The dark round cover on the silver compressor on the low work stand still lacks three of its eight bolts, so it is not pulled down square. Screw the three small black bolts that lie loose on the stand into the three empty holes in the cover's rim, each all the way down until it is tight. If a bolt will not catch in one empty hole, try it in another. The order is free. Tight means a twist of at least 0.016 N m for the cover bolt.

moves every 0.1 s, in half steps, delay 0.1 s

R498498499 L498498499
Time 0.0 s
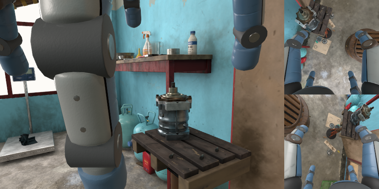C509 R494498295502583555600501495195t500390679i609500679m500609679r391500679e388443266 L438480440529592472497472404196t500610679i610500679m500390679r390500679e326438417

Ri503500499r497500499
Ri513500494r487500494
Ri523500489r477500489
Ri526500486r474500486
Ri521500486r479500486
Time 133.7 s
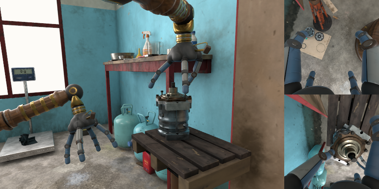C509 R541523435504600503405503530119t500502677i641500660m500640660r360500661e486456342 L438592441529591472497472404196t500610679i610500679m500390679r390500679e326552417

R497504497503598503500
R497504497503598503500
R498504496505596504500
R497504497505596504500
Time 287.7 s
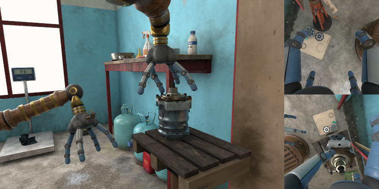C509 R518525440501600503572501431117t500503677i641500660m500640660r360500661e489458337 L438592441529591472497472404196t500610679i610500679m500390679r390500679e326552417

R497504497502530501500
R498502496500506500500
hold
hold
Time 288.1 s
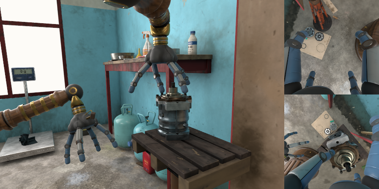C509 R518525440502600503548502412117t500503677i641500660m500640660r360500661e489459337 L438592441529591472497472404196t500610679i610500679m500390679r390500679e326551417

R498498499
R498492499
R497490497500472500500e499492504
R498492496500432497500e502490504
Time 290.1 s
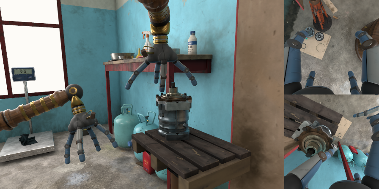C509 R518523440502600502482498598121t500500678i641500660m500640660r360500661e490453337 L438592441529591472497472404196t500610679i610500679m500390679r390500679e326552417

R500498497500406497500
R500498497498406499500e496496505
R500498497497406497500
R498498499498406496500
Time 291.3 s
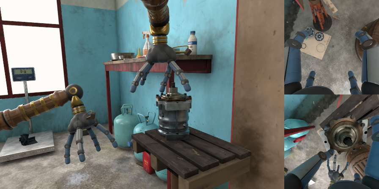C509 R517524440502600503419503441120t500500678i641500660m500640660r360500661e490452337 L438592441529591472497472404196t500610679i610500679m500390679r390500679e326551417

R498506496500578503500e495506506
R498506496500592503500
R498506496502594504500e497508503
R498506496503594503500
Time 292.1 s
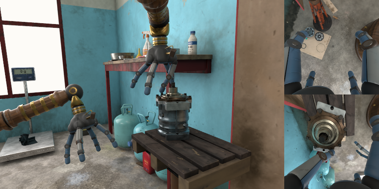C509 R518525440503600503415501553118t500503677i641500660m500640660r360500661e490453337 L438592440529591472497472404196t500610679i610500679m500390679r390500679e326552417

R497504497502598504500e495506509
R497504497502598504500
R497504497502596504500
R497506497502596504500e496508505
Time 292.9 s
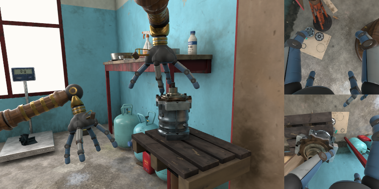C509 R518525440502600502545497589118t500503677i641500660m500640660r360500661e490455337 L438592441529591472497472404196t500610679i610500679m500390679r390500679e326552417

R498504499503596503500e498504506
R498504499503598503500
R497504497502598504500
R497504497502596504500
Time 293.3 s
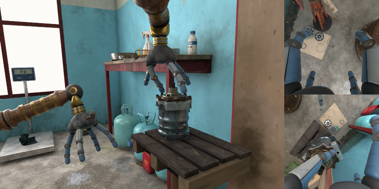C509 R518525440502600503589497545117t500503677i641500660m500640660r360500661e490456337 L438592441529591472497472404196t500610679i610500679m500390679r390500679e326552417

R498504496503596503500
R498504496503598503500
R498504496502598504500
R497504497502596504500e495510506
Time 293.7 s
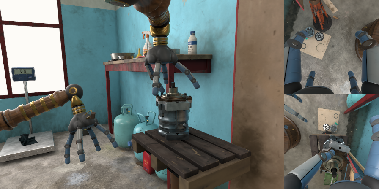C509 R518525440502600503594499465117t500504676i641500660m500640660r360500661e489459337 L438592441529591472497472404196t500610679i610500679m500390679r390500679e326552417

R497504497500596503500
R498504496502576501500
R497504497502536501500
R497504497500510500500
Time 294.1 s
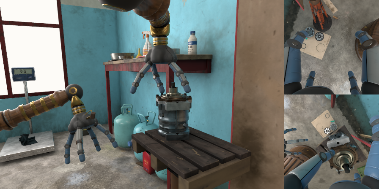C509 R518525440502600503552502415117t500504676i641500660m500640660r360500661e489461337 L438592441529591472497472404196t500610679i610500679m500390679r390500679e326552417

hold
hold
R500496497
R500490497500494500500e500486503
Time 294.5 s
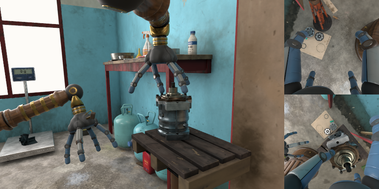C509 R517525440502600503548502413117t500504676i641500660m500640660r360500661e489461337 L438592441529591472497472404196t500610679i610500679m500390679r390500679e326552417

R498490499500460500500e500482506
R497492497498424499500e499486502
R498498496500408497500e502490504
R500498497500404497500
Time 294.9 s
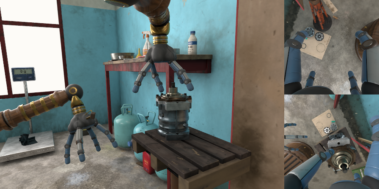C509 R517524440502600503566501425120t500500678i641500660m500640660r360500661e489458337 L438592441529591472497472404196t500610679i610500679m500390679r390500679e326552417

R500498497498404496500
R498498499497404497500e495490506
R498498499498406499500
R500496497498406499500
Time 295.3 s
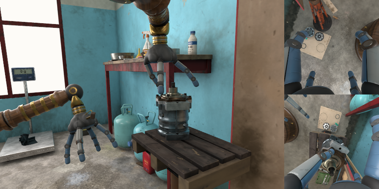C509 R517524440502600503600498498121t500500678i641500660m500640660r360500661e490457337 L438592441529591472497472404196t500610679i610500679m500390679r390500679e326552417

R500498497500406497500e499494504
R500498497498406496500
R500498497498404496500
R498498499498404499500e495496509
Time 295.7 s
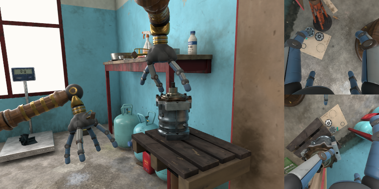C509 R518524440502600503576497565121t500500678i641500660m500640660r360500661e490455337 L438592441529591472497472404196t500610679i610500679m500390679r390500679e326552417

R498498499498406499500
R500498497498406496500
R498500496498406496500e498498506
R500498497500406497500
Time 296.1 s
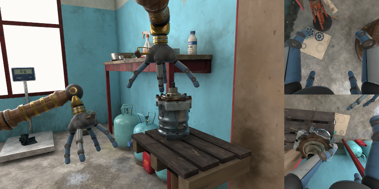C509 R517524440502600502513497599121t500500678i641500660m500640660r360500661e490455337 L438592441529591472497472404196t500610679i610500679m500390679r390500679e326551417

R498496499500404497500e499492504
R497498497497404497500
R500498497498406496500
R500498497500406497500e499498504
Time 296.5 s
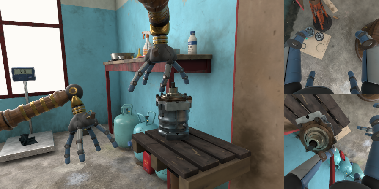C509 R517524440502600502443499582121t500500678i641500660m500640660r360500661e490453337 L438592441529591472497472404196t500610679i610500679m500390679r390500679e326552417

R500498497500406497500
R500496497498406496500
R498498499498408496500e496496507
R498498499498408499500
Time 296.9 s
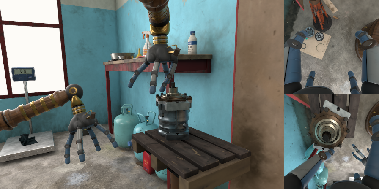C509 R517524440502600503405501532121t500500678i641500660m500640660r360500661e490453337 L438592441529591472497472404196t500610679i610500679m500390679r390500679e326551417

R500498497498408499500
R500498497500410497500e499498502
R498500499500428497500
R500506497500464497500
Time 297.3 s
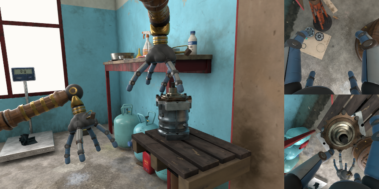C509 R517524440502600503411503455121t500500678i641500660m500640660r360500661e490452337 L438592441529591472497472404196t500610679i610500679m500390679r390500679e326552417

R497510497500508500500
R500506497502554501500
R498506496503584503500e499506504
R498506496502594504500
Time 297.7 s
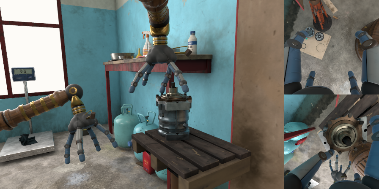C509 R518525440502600503410503456120t500501678i641500660m500640660r360500661e490453337 L438592441529591472497472404196t500610679i610500679m500390679r390500679e326552417

R498506496502594504500
R498506496500596503500e495508506
R498504496500596503500
R497504497502596504500
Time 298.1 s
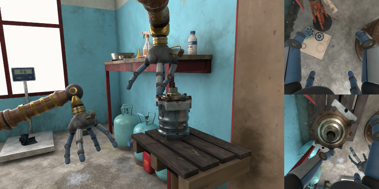C509 R518525440502600503403501525118t500502677i641500660m500640660r360500661e490453337 L438592441529591472497472404196t500610679i610500679m500390679r390500679e326551417

R497504497502598504500e496508502
R498504496500598503500
R498504496500596503500
R498504499503596503500e496510505
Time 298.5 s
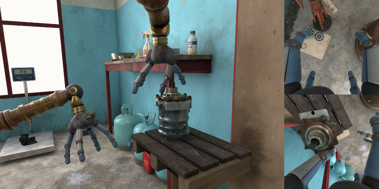C509 R518525440502600503438499578118t500503677i641500660m500640660r360500661e490454337 L438592440529592472497472404196t500610679i610500679m500390679r390500679e326552417

R498504499503598503500
R497504497502598504500e496504505
R497504497502596504500
R498504499500596503500
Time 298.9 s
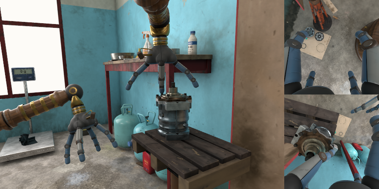C509 R518525440502600503515497599118t500503677i641500660m500640660r360500661e490455337 L438592441529591472497472404196t500610679i610500679m500390679r390500679e326551417

R498504499500598503500
R498504496503598503500e499510504
R498504496503596503500
R500504497503596503500e493528505
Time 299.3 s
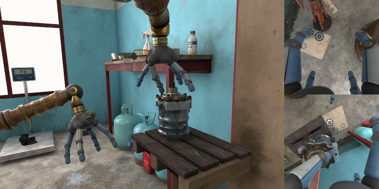C509 R517525440502600502577497563117t500503677i641500660m500640660r360500661e489456337 L438592441529591472497472404196t500610679i610500679m500390679r390500679e326552417

R498504499502598504500
R497504497502598504500
R498504496502596501500
R498502496502596501500e496512502
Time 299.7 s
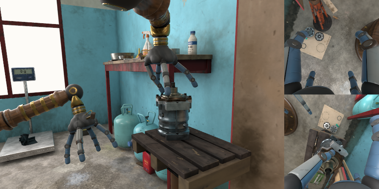C509 R517525440501600503600499495117t500504676i641500660m500640660r360500661e489461338 L438592441529591472497472404196t500610679i610500679m500390679r390500679e326551417

R498502496503598503500
R498502496502598504500e496506505
R498504496502594504500
R500504497502564501500
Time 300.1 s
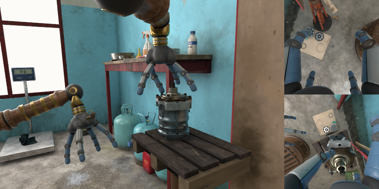C509 R517525440502600503577501437117t500504677i641500660m500640660r360500661e488463338 L438592441529591472497472404196t500610679i610500679m500390679r390500679e326552417

R500504497500526500500
hold
hold
R498502496
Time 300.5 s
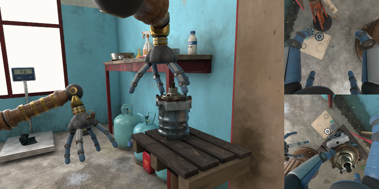C509 R518525440502600503548502413117t500504677i641500660m500640660r360500661e488464338 L438592441529591472497472404196t500610679i610500679m500390679r390500679e326552417

R498496496
R500490497500494500500
R498490499500460500500e502480504
R498494499500424497500e504476501
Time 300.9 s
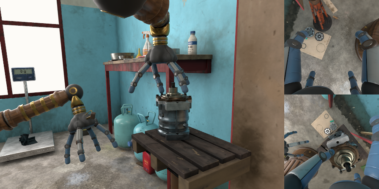C509 R518524440502600503550501414120t500501678i641500660m500640660r360500661e488463338 L438592441529591472497472404196t500610679i610500679m500390679r390500679e326552417

R501496496498408496500
R500496497498404499500
R497498497498404499500
R498498499500406497500e500488506
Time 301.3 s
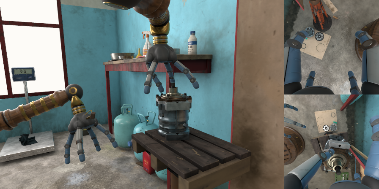C509 R518524440502600503592499462120t500500678i641500660m500640660r360500661e489460337 L438592441529591472497472404196t500610679i610500679m500390679r390500679e326552417

R500498497500406497500
R500498497497406497500
R498498499497406497500
R498498499500404497500e499494504
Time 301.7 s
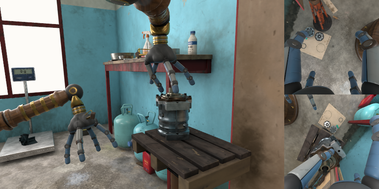C509 R517524440502600503594498533121t500500678i641500660m500640660r360500661e489458337 L438592441529591472497472404196t500610679i610500679m500390679r390500679e326552417

R500498497500404497500
R500498497498406496500
R497498497497406497500e496490505
R497498497498406499500
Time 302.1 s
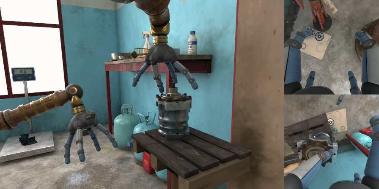C509 R518524440502600503555497583121t500500678i641500660m500640660r360500661e489457337 L438592441529591472497472404196t500610679i610500679m500390679r390500679e326551417

R500498497500406497500
R500498497500404497500e499494507
R500498497498404496500
R500496497498406496500
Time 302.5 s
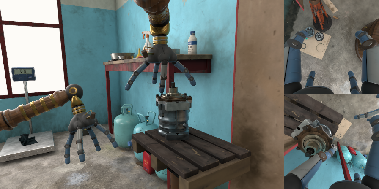C509 R517524440502600503476498597121t500500678i641500660m500640660r360500661e490455337 L438592441529591472497472404196t500610679i610500679m500390679r390500679e326551417

R500498497497406497500e495496506
R500498497497406497500
R498498499500406497500
R498498499500406497500e499496502
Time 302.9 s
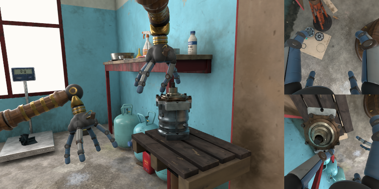C509 R518524440502600502418500557121t500500678i641500660m500640660r360500661e490454337 L438592441529591472497472404196t500610679i610500679m500390679r390500679e326552417

R500498497500404497500
R500498497498404496500
R500500497497408497500e495496506
R498498499498410499500
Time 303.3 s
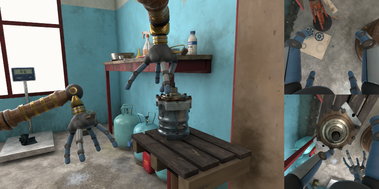C509 R518524440502600503401503486121t500500678i641500660m500640660r360500661e490454337 L438592441529591472497472404196t500610679i610500679m500390679r390500679e326552417

R498500499500430497500
R498506496501466498500
R498508496502514501500
R500506497502562501500e496504505
